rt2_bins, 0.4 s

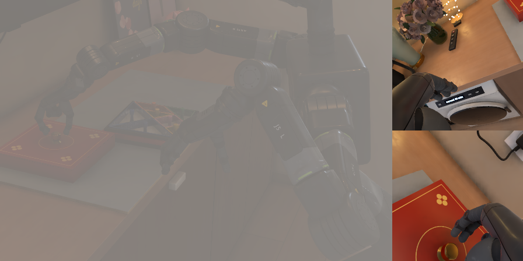R 731 -67 88, 0 0 -100, 100 0 0, 39, tips 15 20 124, 24 74 125, 6 74 125, -10 40 66, -22 40 59. L 325 377 242, 0 0 -100, -100 0 0, 96, tips 15 12 123, 21 -106 124, 4 -106 125, -13 -107 122, -28 -104 102. Base. Camera 281 1496 837, 4 -91 -42, -100 -6 4

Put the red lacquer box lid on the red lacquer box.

0 129 128 111 128 128 128 168 128 128 128 128 127 129 128 126 128 128 128 128 129 128 128 128 128 128 128 128 128 0 128 128 128 128 128 128 128 128 128 128 128 128 128 128 128 128 128 128
